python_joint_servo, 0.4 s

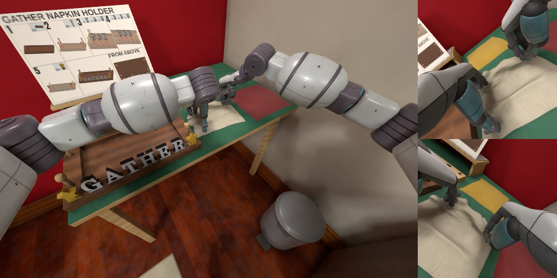R joints 100 52 -61 98 65 -64 17, 841 -243 34, 0 0 -100, 91 42 0, 0, tips 23 59 149, 29 72 153, 6 54 151. L joints 111 19 -82 103 38 -97 89, 767 -90 20, 2 0 -100, -98 -21 -2, 103, tips 21 7 152, 30 -116 155, 6 -116 154. Torso joints 272. Base. Camera 256 -18 458, 65 -15 -75, -23 -97 0
right.servo_j([1.746, 0.913, -1.065, 1.717, 1.134, -1.115, 0.305])
right.gripper.move(0.000)
right.move_thumb(0.023, 0.059, 0.149)
right.move_index(0.029, 0.072, 0.153)
right.move_middle(0.006, 0.054, 0.151)
left.servo_j([1.943, 0.338, -1.431, 1.798, 0.669, -1.692, 1.561])
left.gripper.move(0.103)
left.move_thumb(0.021, 0.007, 0.152)
left.move_index(0.030, -0.116, 0.155)
left.move_middle(0.006, -0.116, 0.154)
torso.move(0.272)
base.move(0.000, 0.000, 0.000)

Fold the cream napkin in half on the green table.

right.servo_j([1.746, 0.913, -1.065, 1.715, 1.135, -1.115, 0.304])
right.move_thumb(0.025, 0.073, 0.142)
right.move_index(0.029, 0.059, 0.148)
right.move_middle(0.007, 0.051, 0.149)
left.servo_j([1.939, 0.339, -1.430, 1.811, 0.670, -1.700, 1.567])
left.gripper.move(0.083)
left.move_thumb(0.021, -0.009, 0.154)
left.move_index(0.030, -0.108, 0.155)
left.move_middle(0.005, -0.113, 0.154)
